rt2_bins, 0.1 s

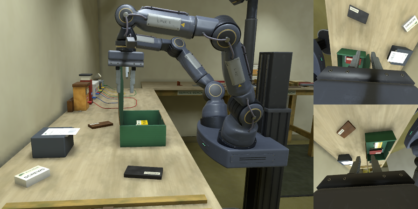R 561 -118 242, -1 56 -83, -100 -1 1, 30. L 532 323 238, 3 2 -100, 99 9 4, 31. Base. Camera 498 1118 351, -9 -98 -20, -100 9 1

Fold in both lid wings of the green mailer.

0 128 128 128 128 128 128 185 132 118 133 132 130 124 186 128 128 128
